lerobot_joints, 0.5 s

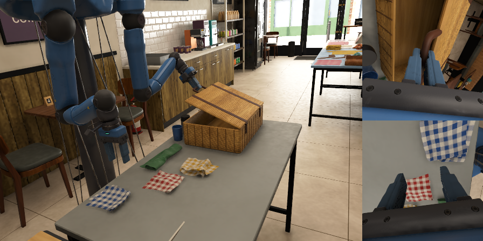R joints 12 -20 135 1 -110 -101, 311 -259 985, 9 0 -100, -100 0 -9, 61. L joints 81 -6 129 42 -109 -151, 268 495 1064, 64 -1 -77, 77 1 64, 12. Torso joints 797. Base. Camera 997 -924 1451, -49 80 -34, 87 49 -7
{"right_j1.pos": 11.6, "right_j2.pos": -19.8, "right_j3.pos": 134.8, "right_j4.pos": 1.0, "right_j5.pos": -109.9, "right_j6.pos": -101.0, "right_grip.pos": 65, "left_j1.pos": 80.9, "left_j2.pos": -6.5, "left_j3.pos": 128.9, "left_j4.pos": 42.2, "left_j5.pos": -109.2, "left_j6.pos": -151.3, "left_grip.pos": 13, "t1.pos": 796.7, "forward.pos": 0.0, "left.pos": 0.0, "turn_left.pos": 0.0}

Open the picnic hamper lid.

{"right_j1.pos": 11.6, "right_j2.pos": -19.8, "right_j3.pos": 134.7, "right_j4.pos": 1.0, "right_j5.pos": -109.9, "right_j6.pos": -101.1, "right_grip.pos": 65, "left_j1.pos": 78.3, "left_j2.pos": -2.7, "left_j3.pos": 132.6, "left_j4.pos": 46.7, "left_j5.pos": -111.1, "left_j6.pos": -143.1, "left_grip.pos": 9, "t1.pos": 796.7, "forward.pos": 0.0, "left.pos": -0.1, "turn_left.pos": 0.0}
